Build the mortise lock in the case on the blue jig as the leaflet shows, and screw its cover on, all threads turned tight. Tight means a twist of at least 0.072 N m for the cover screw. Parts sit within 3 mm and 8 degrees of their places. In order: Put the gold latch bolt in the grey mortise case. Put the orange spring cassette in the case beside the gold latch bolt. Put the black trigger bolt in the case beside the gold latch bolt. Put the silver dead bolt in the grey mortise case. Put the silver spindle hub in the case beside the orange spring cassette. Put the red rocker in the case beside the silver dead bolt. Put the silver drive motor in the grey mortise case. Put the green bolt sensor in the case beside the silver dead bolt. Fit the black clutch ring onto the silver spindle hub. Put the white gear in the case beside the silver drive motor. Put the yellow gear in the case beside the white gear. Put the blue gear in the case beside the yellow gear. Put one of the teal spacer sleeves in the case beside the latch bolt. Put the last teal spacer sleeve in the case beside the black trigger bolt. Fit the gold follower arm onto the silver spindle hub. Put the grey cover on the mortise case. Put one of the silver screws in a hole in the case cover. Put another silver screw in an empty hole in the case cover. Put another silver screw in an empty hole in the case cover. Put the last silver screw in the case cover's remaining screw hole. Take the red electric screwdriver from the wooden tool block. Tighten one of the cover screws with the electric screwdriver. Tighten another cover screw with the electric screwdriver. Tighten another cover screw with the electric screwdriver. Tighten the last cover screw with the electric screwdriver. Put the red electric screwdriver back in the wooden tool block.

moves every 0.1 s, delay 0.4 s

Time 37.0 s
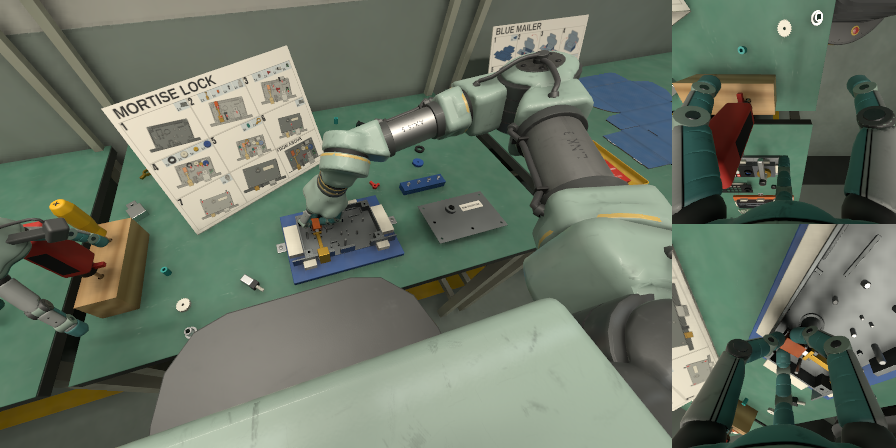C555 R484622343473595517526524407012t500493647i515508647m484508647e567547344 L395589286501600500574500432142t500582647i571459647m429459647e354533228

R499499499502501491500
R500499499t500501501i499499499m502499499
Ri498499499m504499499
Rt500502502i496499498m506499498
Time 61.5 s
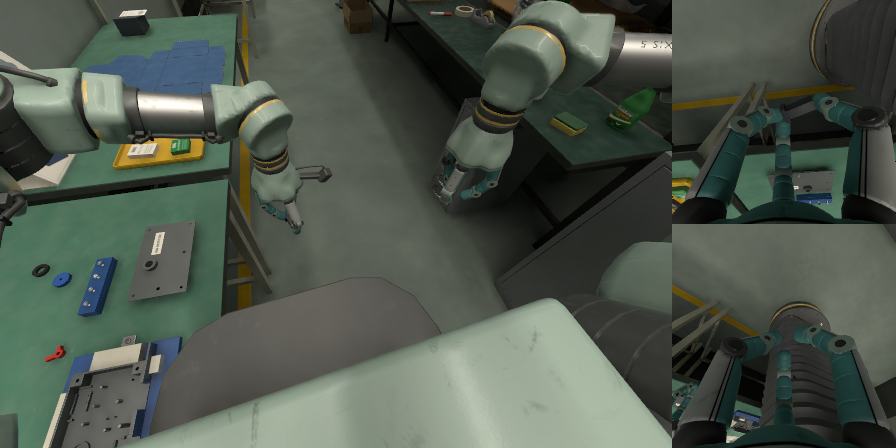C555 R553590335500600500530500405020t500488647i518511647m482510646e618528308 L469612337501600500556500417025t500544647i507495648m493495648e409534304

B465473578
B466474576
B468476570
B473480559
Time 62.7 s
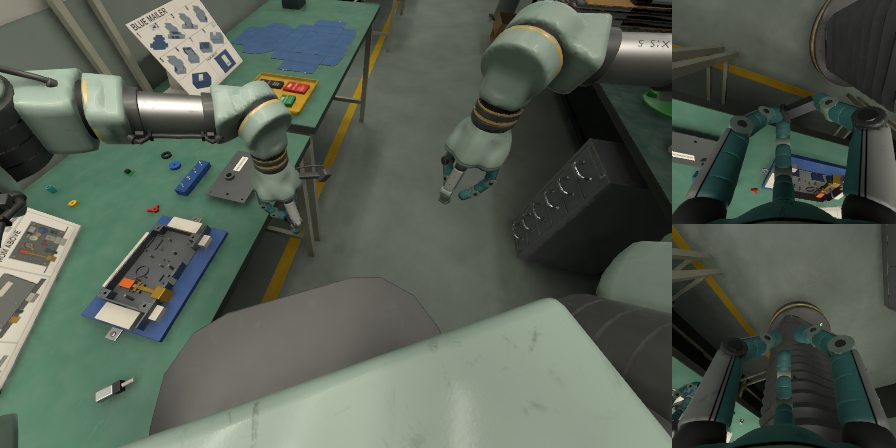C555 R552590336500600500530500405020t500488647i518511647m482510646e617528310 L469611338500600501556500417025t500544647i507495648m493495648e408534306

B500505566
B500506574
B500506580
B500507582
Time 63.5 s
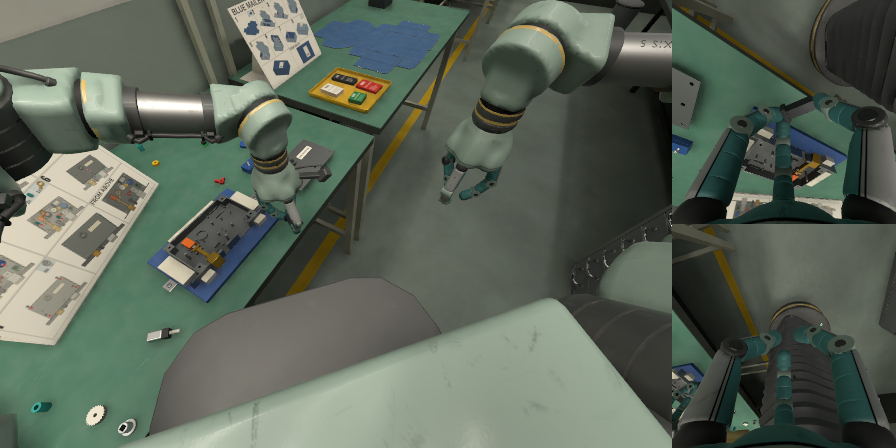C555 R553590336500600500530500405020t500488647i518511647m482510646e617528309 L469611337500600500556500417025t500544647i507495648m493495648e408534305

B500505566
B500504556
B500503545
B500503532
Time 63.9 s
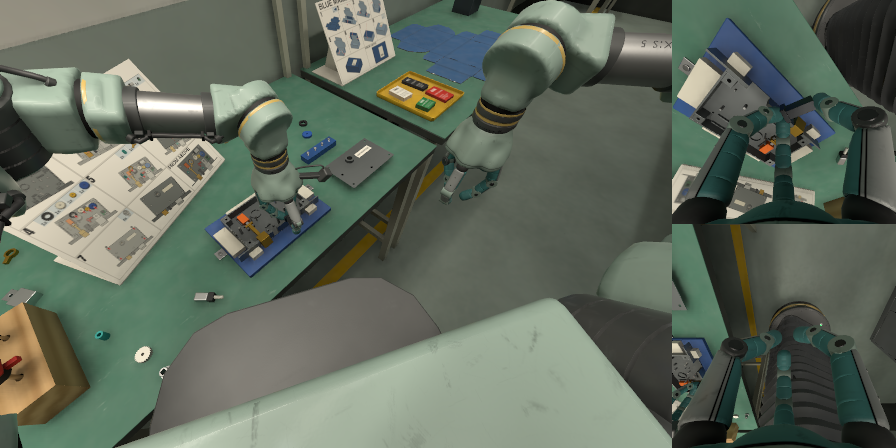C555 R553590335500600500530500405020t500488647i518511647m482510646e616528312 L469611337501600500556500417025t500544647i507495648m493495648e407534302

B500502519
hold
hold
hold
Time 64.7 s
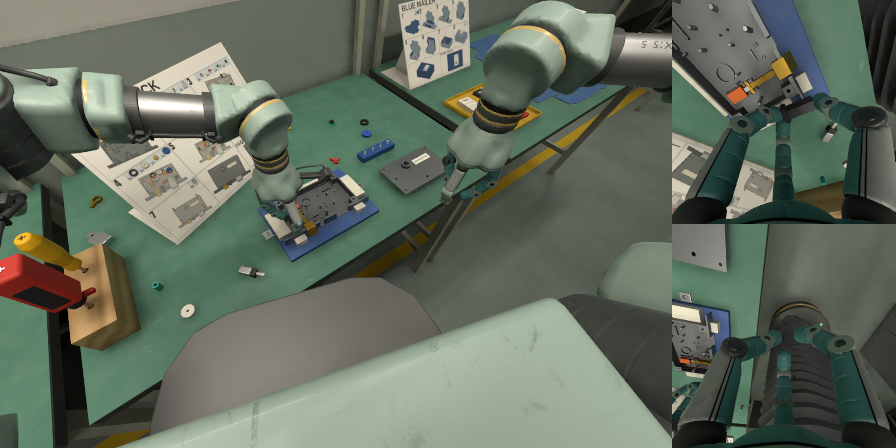C555 R553590336500600500530500405020t500488647i518511647m482510646e618528309 L469611337501600500556500417025t500544647i507495648m493495648e409534305

L507501504
L518506512
L528510520500499500500
L534514525
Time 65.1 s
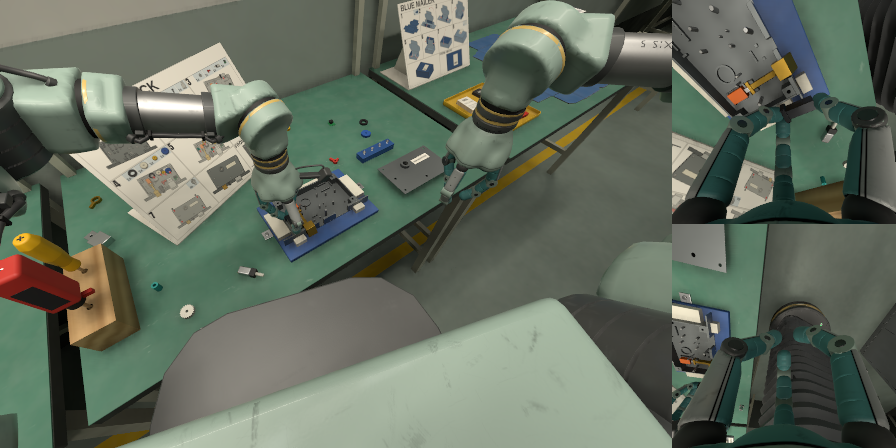C555 R553590336500600500530500405020t500488647i518511647m482510646e618528309 L469611337500600500556500417025t500544647i507495648m493495648e409534305

L535515525
L527514519
L517511511
hold
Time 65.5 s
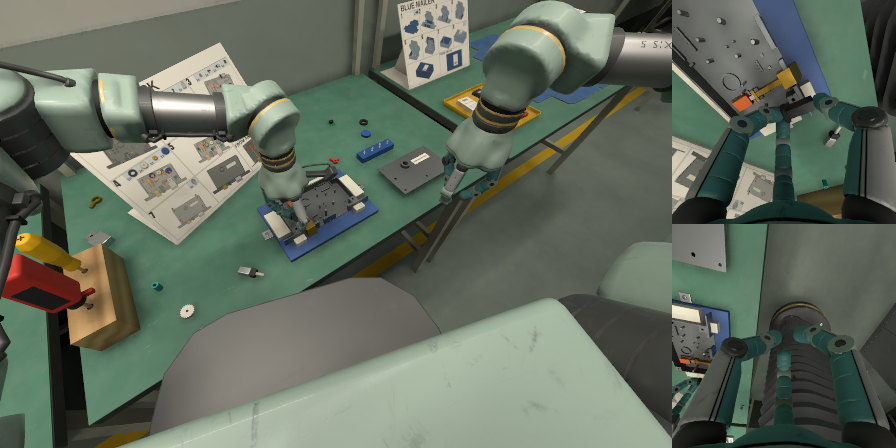C555 R553590336500600500530500405020t500488647i518511647m482510646e618528309 L473613340500600500556500417025t500544647i507495648m493495648e413535307

hold
L500500500
hold
L500499499
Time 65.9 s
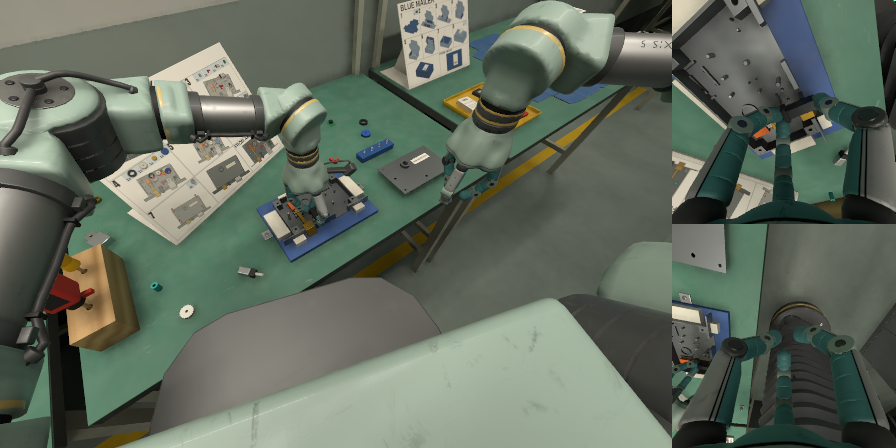C555 R553590336500600500530500405020t500488647i518511647m482510646e617528309 L482618347500600500557500418025t500544647i507495648m493495648e424540310

hold
hold
hold
hold
hold
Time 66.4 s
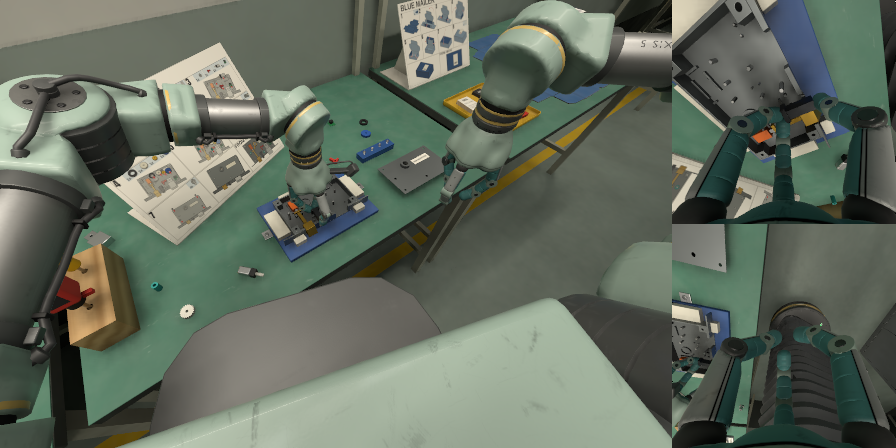C555 R553590336500600500530500405020t500488647i518511647m482510646e618528309 L482619348500600500557500418025t500544647i507495648m493495648e425540311

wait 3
L499499499500498500500
L500500499500495501500
L500500499501494501500
L500501499
L499502499
L499503499500499500500
L499505499
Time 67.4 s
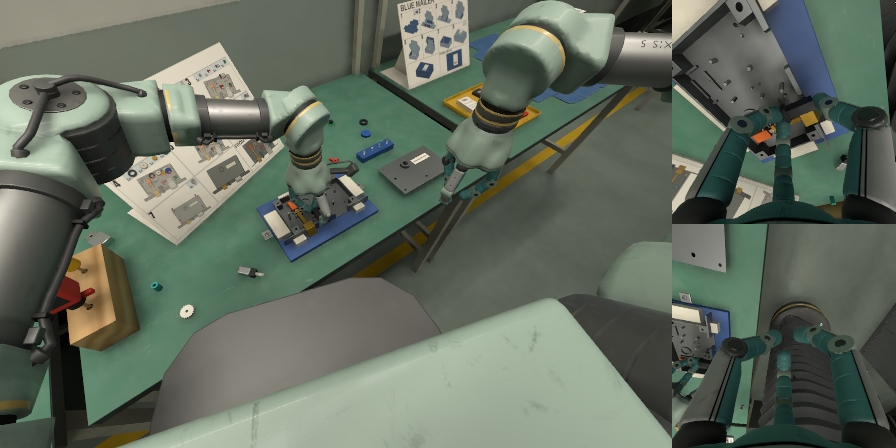C555 R553590336500600500530500405020t500488647i518511647m482510646e618528309 L482619348500600500559500419025t500544647i507495648m493495648e425541311

L499506499
L499498499
Lt500499500i499501499m499502499
Lt500498499i499502497m499503498
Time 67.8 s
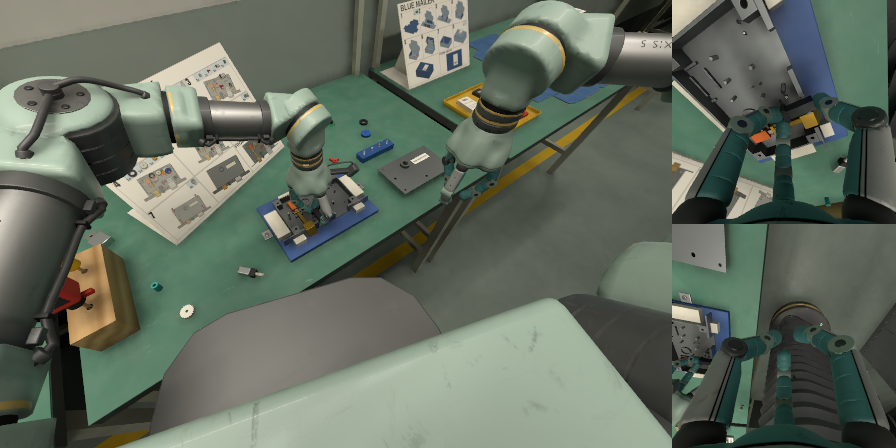C555 R553590336500600500530500405020t500488647i518511647m482510646e618528309 L482620348499600501561501421025t500544647i507495648m493495648e425541311

Lt500496499m498504497
Lt500493498i499504496m499505496
L500498498t500490498i499504498m500505497
Lt500488498i499505500m502506499
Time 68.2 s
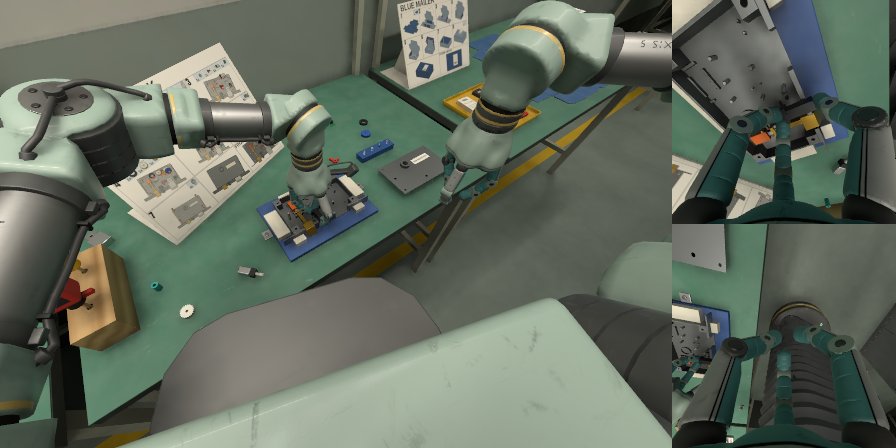C555 R553590336500600500530500405020t500488647i518511647m482510646e618528309 L482620348500600500562500421026t500545647i507495647m493495647e426541311

hold
hold
hold
hold
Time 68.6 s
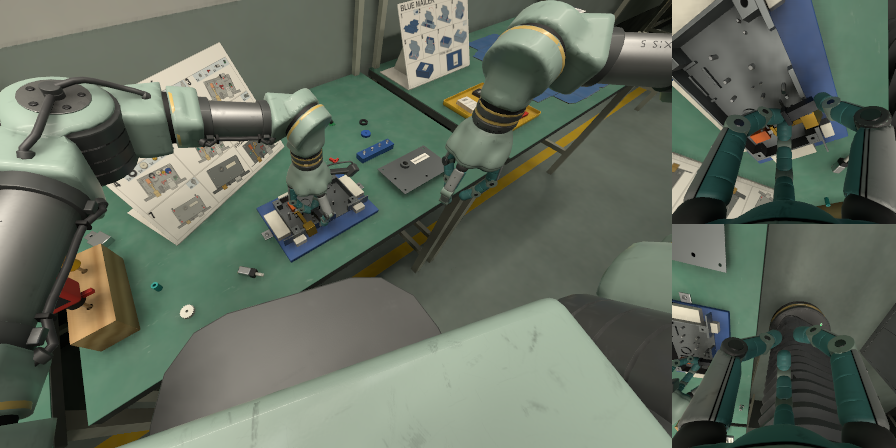C555 R553590336500600500530500405020t500488647i518511647m482510646e618528309 L482620348499600500562501421026t500545646i506495645m492496645e426541311

hold
hold
hold
L499498499
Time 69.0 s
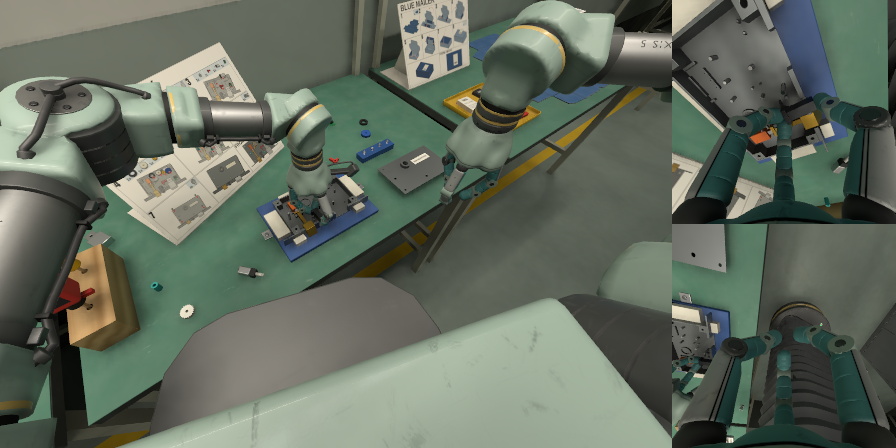C555 R553590336500600500530500405020t500488647i518511647m482510646e618528309 L483620348499600500562501421026t500545646i506495647m492495647e426541311

L499496499
L499496499502501498500
L500496499506505495500
L500498499508506494500
hold
L500499498504503497500
hold
L500500498
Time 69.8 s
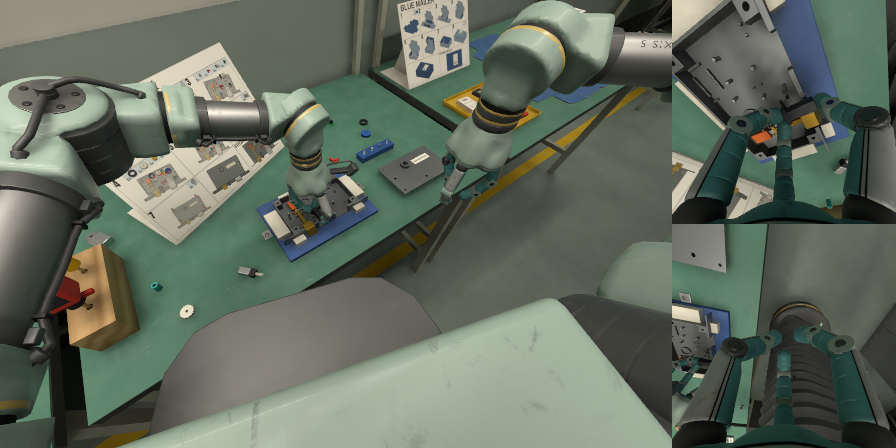C555 R553590336500600500530500405020t500488647i518511647m482510646e617528309 L483619348502600503560502420026t500545646i506495647m492495647e424541310

L500502498
L499505498
L499506498
L499507499
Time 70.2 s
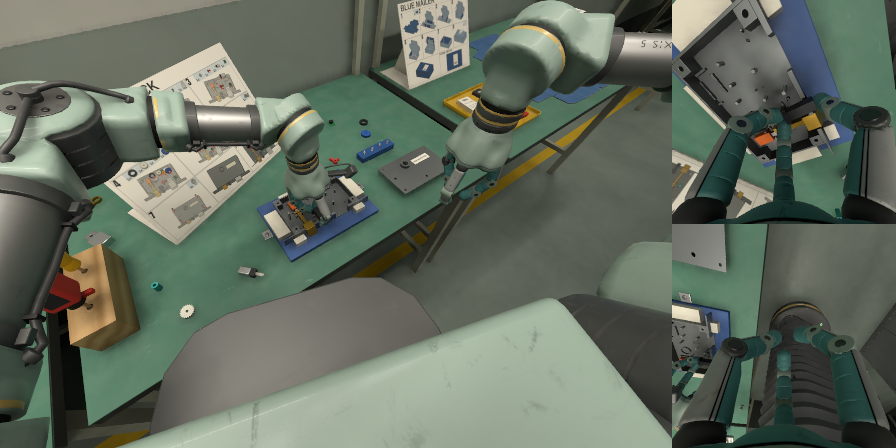C555 R553590336500600500530500405020t500488647i518511647m482510646e618528309 L483619348505600508557503418026t500545646i506495647m492495647e421541310

L499507499
L500507499
L500507499
L500505499
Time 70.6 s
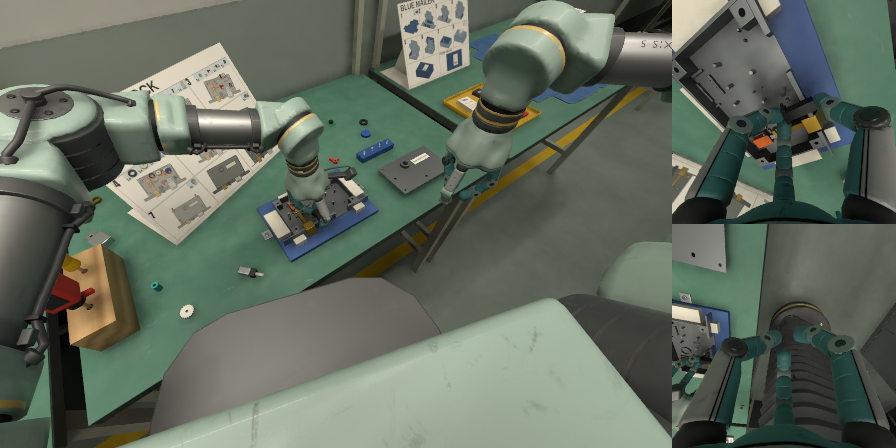C555 R553590336500600500530500405020t500488647i518511647m482510646e618528309 L483621348505600508557503418026t500545646i506495647m492495647e421543310

hold
L499498499t500498500i501501500m501501500
Lt500496500m502501500
Lt500494500i501502500m503501501
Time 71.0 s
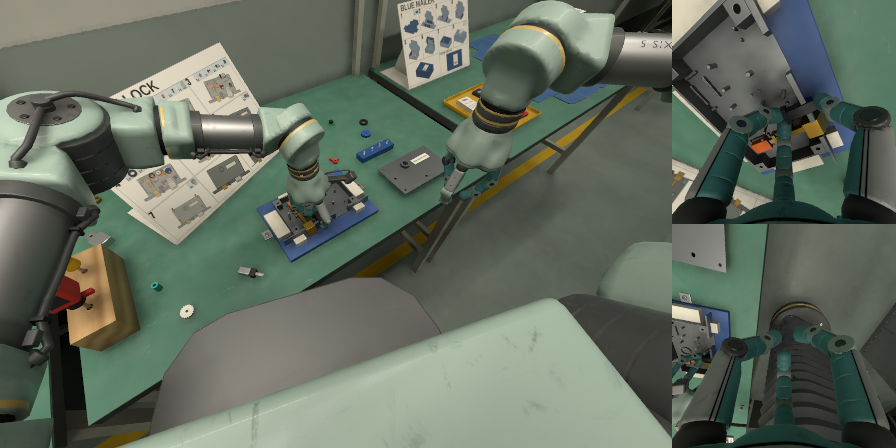C555 R553590336500600500530500405020t500488647i518511647m482510646e618528309 L483623348505600508557503418026t500545646i506495647m492495647e421544310

Lt500491500i501503500m503502501
Lt500489499i500504499m503503500
Lt500487498i499505498m502504499
L500500499
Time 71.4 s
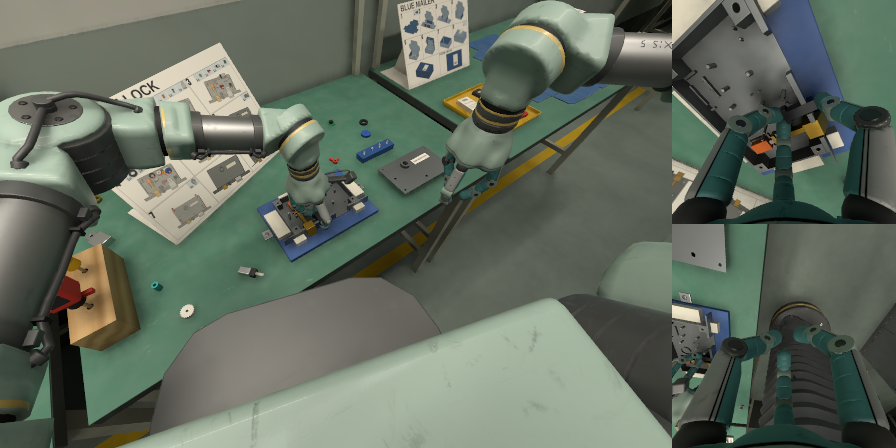C555 R553590336500600500530500405020t500488647i518511647m482510646e618528309 L483623348505600508557503418026t500546647i508495647m493495647e421544310

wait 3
L500499499
L500498499
L499497499500498499500
L498497498499495500500
L498497498499494500500
Lt500499499i498502499m498503498
L499498498i496503498m496504497
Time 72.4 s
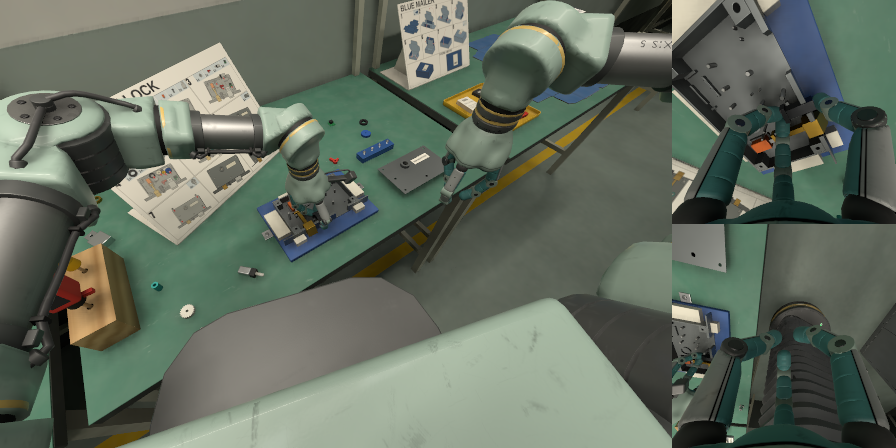C555 R553590336500600500530500405020t500488647i518511647m482510646e618528309 L483623348505600508557503418026t500544647i509495647m494494648e421544310

Lt500497498i494504498m494505498
L499499498t500494497i494505497m496506497
L499501498t500491498i496505498m499506498
L499503498t500489498i500506498m504505499
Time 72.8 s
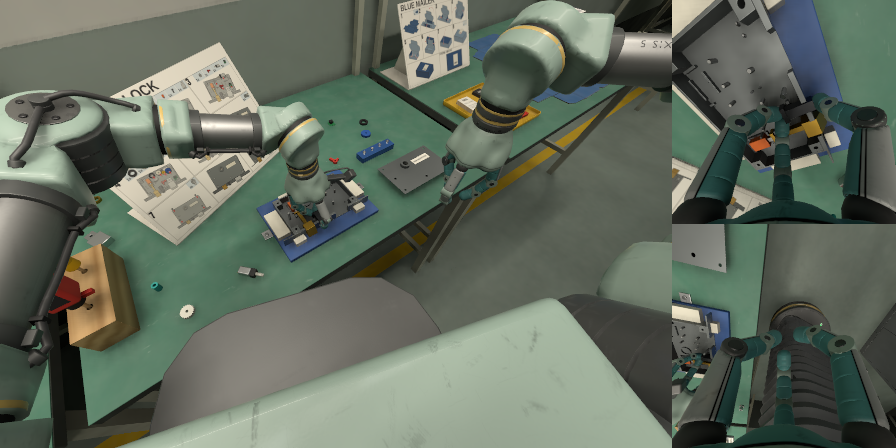C555 R553590336500600500530500405020t500488647i518511647m482510646e618528309 L483623348505600507561502421027t500545647i508495647m493494647e421544310

L499505498
hold
L499503499
L499498499t500497501i502500501m503499500
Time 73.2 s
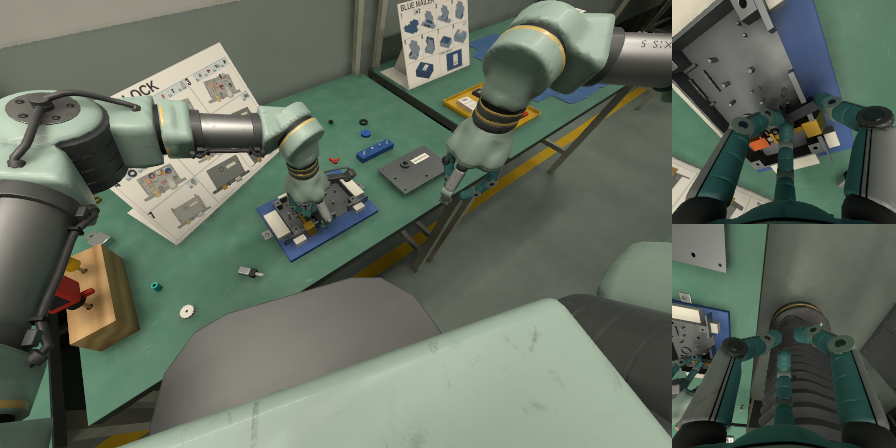C555 R553590336500600500530500405020t500488647i518511647m482510646e618528309 L483623348505600507562503421027t500546646i504496646m489497646e421544310

Lt500494502i504500501m505499500
Lt500491502i505500502m507499499
Lt500488501i505502501m507501498
Lt500488499i503503501m505504497
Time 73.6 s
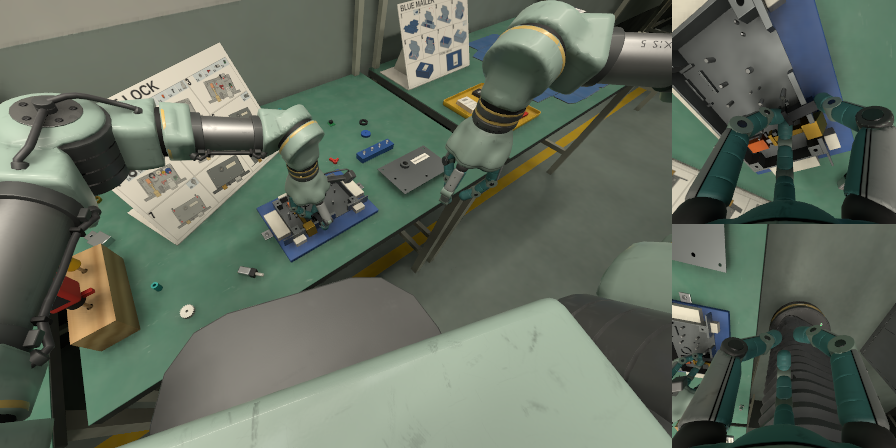C555 R553590336500600500530500405020t500488647i518511647m482510646e618528309 L483624348505600507562503421026t500546646i505496646m491496647e421545310

Lt500488497i500505500m503507497
hold
hold
L499500499
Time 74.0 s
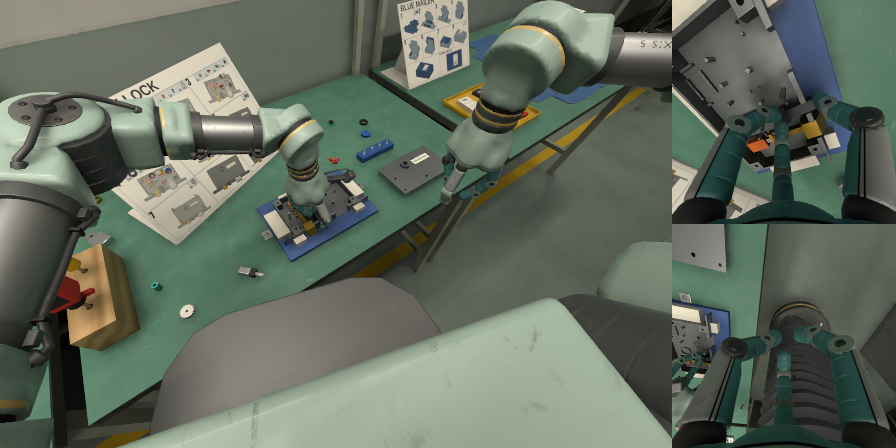C555 R553590336500600500530500405020t500488647i518511647m482510646e618528309 L482623348505600507561502421026t500543649i509494647m495493647e421544310

Lt500500498i496503498m496504499
Lt500499496i494504496m495506498
Lt500498496i493505495m494508497
Lt500494496i494505495m496508497
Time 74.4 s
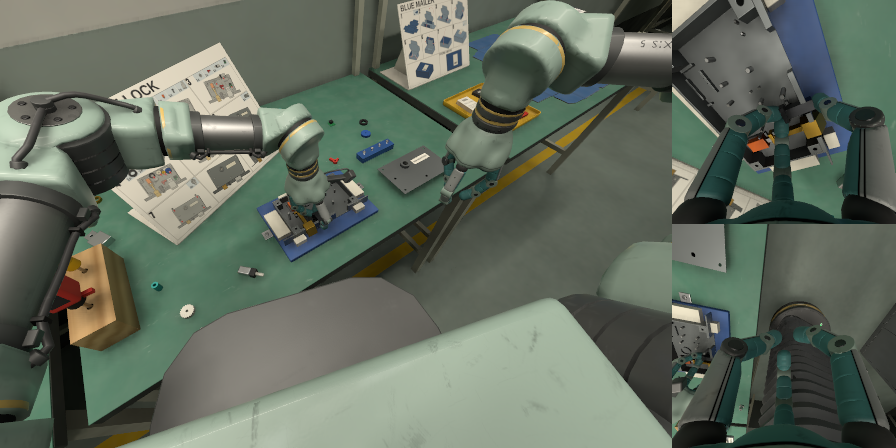C555 R553590336500600500530500405020t500488647i518511647m482510646e618528309 L482623348505600507561502421026t500543648i509495648m495494647e421544310

Lt500490499i497505497m499506498
Lt500489500i500504500m504504500
hold
hold
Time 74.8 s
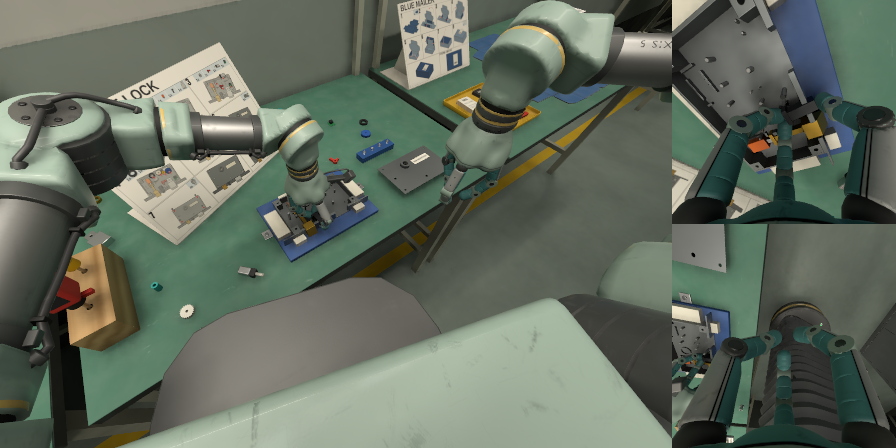C555 R553590336500600500530500405020t500488647i518511647m482510646e618528309 L482624348505600507562503421027t500547645i504496645m490497646e421545310

hold
hold
hold
hold
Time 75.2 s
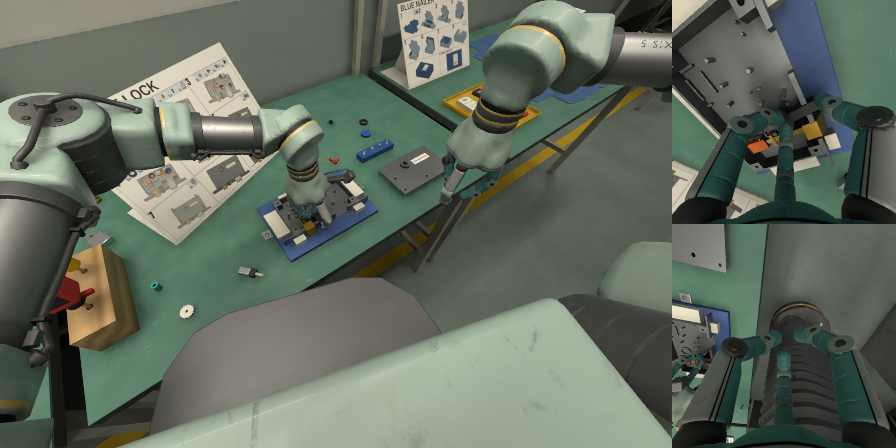C555 R553590336500600500530500405020t500488647i518511647m482510646e618528309 L482624348505600507562503421026t500546645i505496646m490497647e421544310

hold
L499498499
L499497499
L500496499501503500500
L501496501501508500500
L501497501501511501500
L501497501
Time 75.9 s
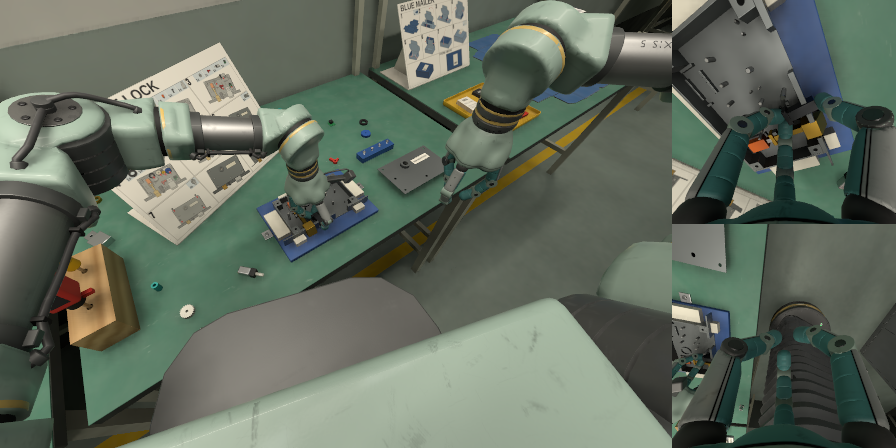C555 R553590336500600500530500405020t500488647i518511647m482510646e618528309 L482624348505600507562502421026t500546646i505496646m491497647e421544310

hold
L500498499
L499500499
L499501498
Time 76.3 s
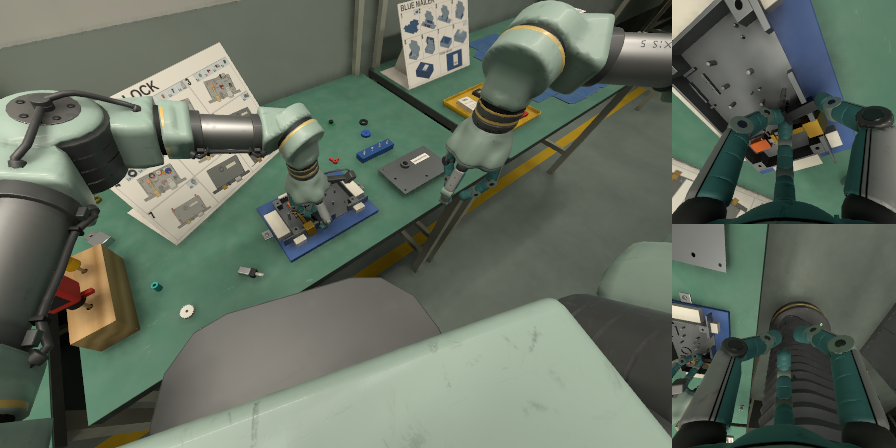C555 R553590336500600500530500405020t500488647i518511647m482510646e618528309 L483623348505600507557503418026t500546646i505496646m491497647e421544310

L499503498
L500504498
hold
L499498499i502500501m503499499
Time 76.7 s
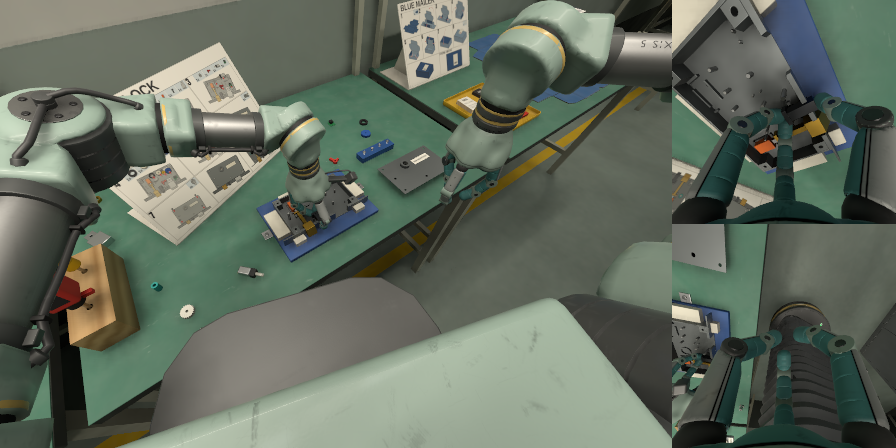C555 R553590336500600500530500405020t500488647i518511647m482510646e618528309 L483623348504600507553504416026t500546646i505496646m491497647e422543310

Li504501501m505499498
Li505501501m507499497
Li505503500m507502496
L499499500i505505500m506504496
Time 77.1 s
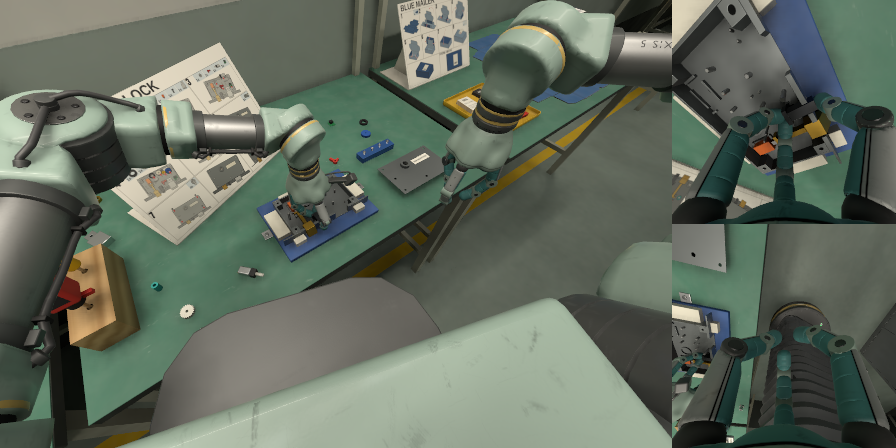C555 R553590336500600500530500405020t500488647i518511647m482510646e618528309 L483624348504600507553504416026t500546646i505496646m491497647e422544310

Li502507499m503506497
hold
hold
hold
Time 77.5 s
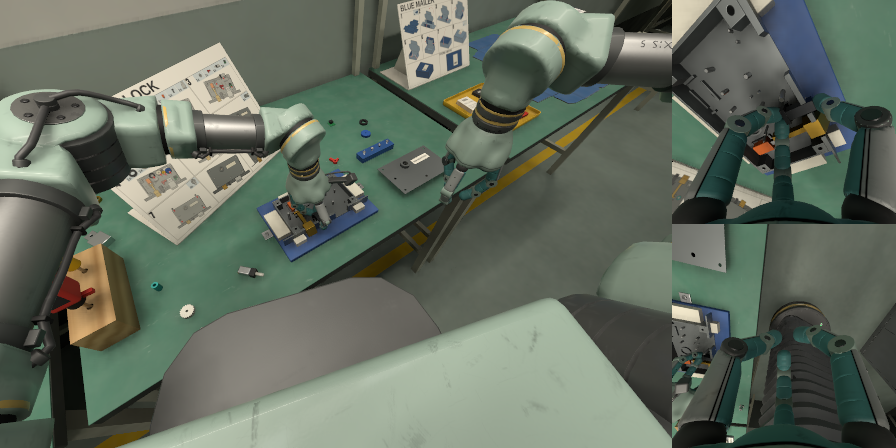C555 R553590336500600500530500405020t500488647i518511647m482510646e618528309 L483623348504600507553504415027t500544646i509494647m495493646e422544310

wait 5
L500499498
hold
L500500498
hold
L500501498
hold
hold
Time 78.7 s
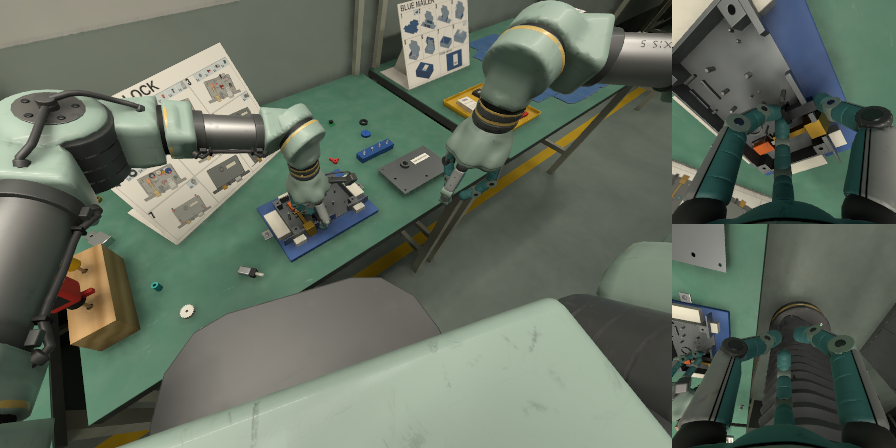C555 R553590336500600500530500405020t500488647i518511647m482510646e618528309 L483624348504600507554504416026t500545646i511496647m496495645e422544310

L500501499i493501499m494502503
Li490501497m491503504
Li488502496m490504504
Li489504495m488506504
Li497503498m488507504
Li500502499m488507504
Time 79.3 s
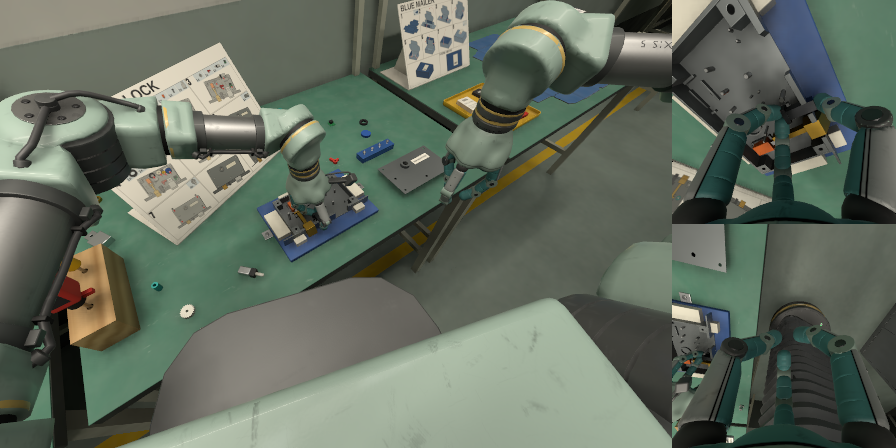C555 R553590336500600500530500405020t500488647i518511647m482510646e618528309 L483624348504600507554504416026t500545646i510495648m496495645e422544310

Li501502499
hold
L499499499500500500500m489506503
Li500504498m491505502
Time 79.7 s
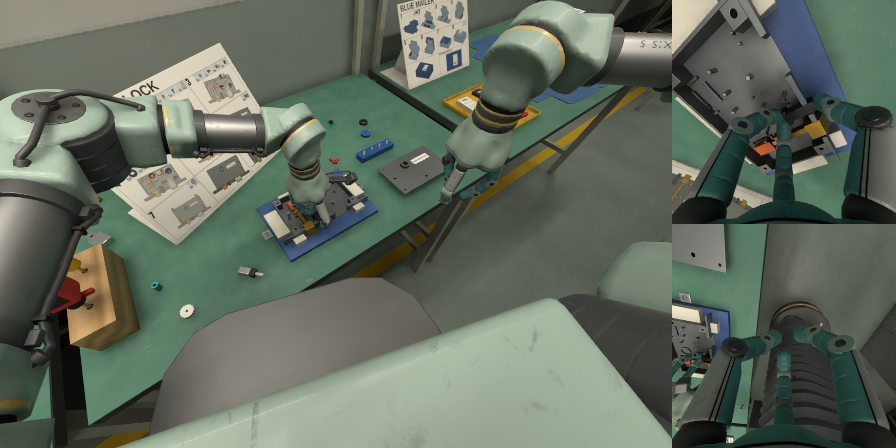C555 R553590336500600500530500405020t500488647i518511647m482510646e617528309 L483623349504600508553504415025t500545646i505494647m493496647e422544310

Li499506498
Li499507498m493505501
Li500508498m494505501
Li500509498m495505501
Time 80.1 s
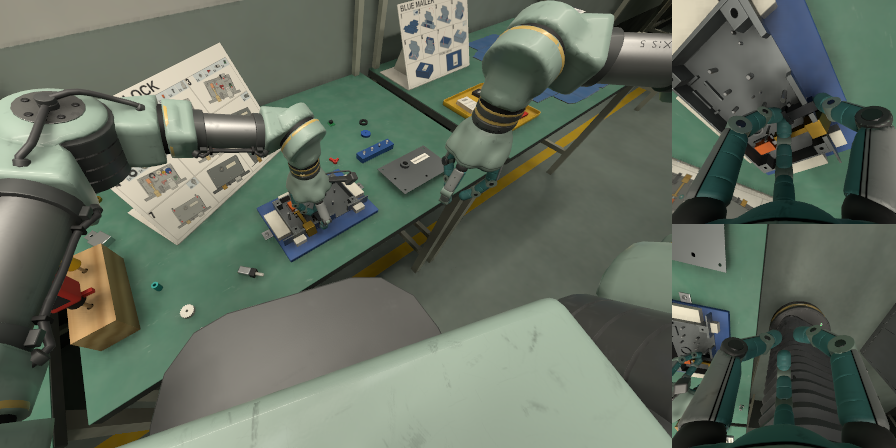C555 R553590336500600500530500405020t500488647i518511647m482510646e617528309 L483623349504600508553504415026t500545646i507494647m492496648e422543310

L500500498i500509498
Li500509498
hold
hold
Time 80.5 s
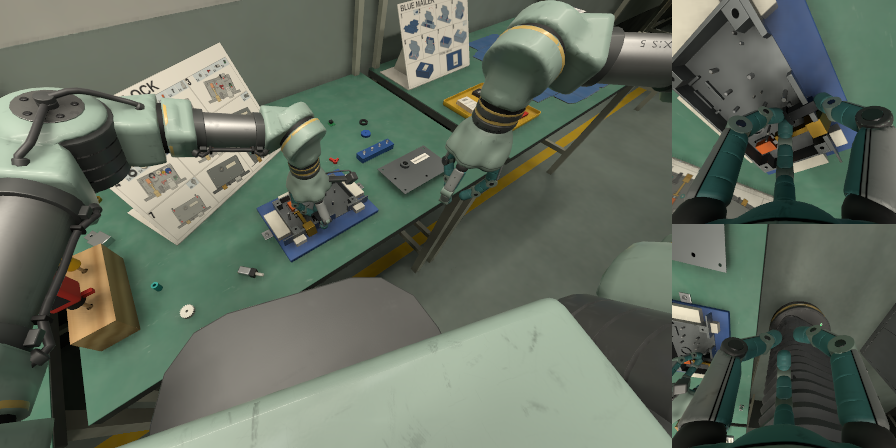C555 R553590336500600500530500405020t500488647i518511647m482510646e618528309 L483623349504600508553504415026t500546646i507495646m491497648e422543310

L500501498
hold
L500502498
hold
L500503498
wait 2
L500499499500500500500i499500500m494505501
Lm493505501
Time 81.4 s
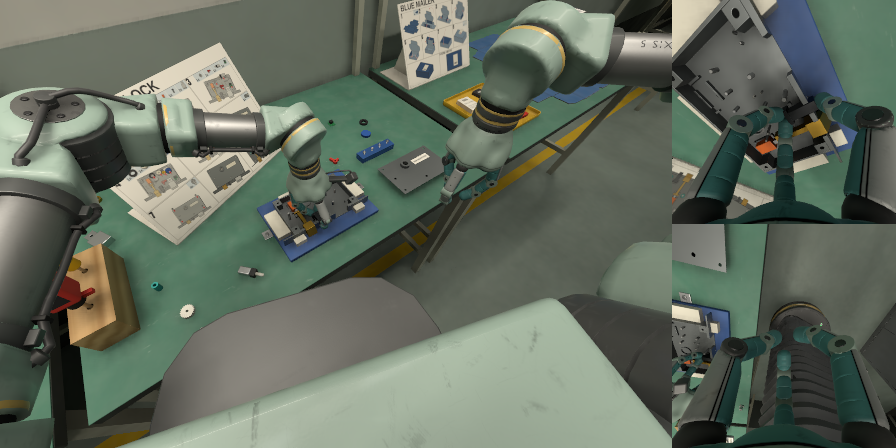C555 R553590336500600500530500405020t500488647i518511647m482510646e618528309 L483623349504600508553504415027t500546646i507496647m491497648e422543310

Li499500499
L499499499m493505501
Li501503499m498506500
Li502505499m500506499
Lt500506500i510497499m496487499
Lt500510500i509496499m500481499
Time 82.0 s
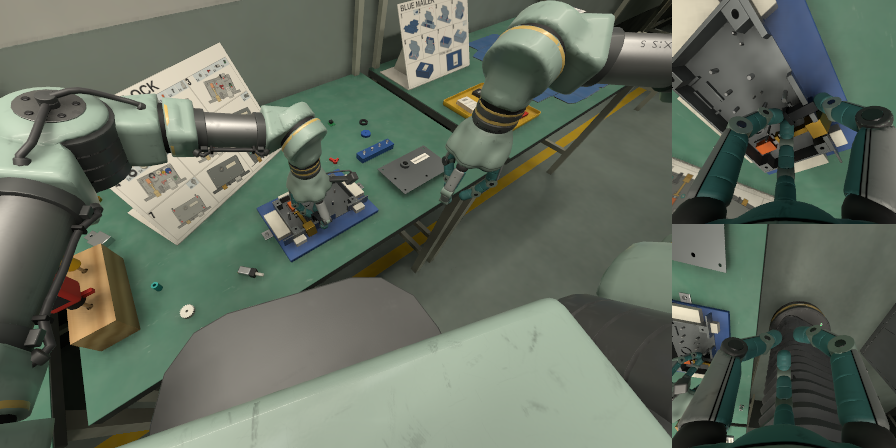C555 R553590336500600500530500405020t500488647i518511647m482510646e618528309 L483623349504600508553504415029t500545646i506494647m487497650e422543310

Lt500513500i508495499m500481499
Lt500505500i504496500m501497497
Lt500498500i500499501m501507497
Lt500495501i499501501m501510498
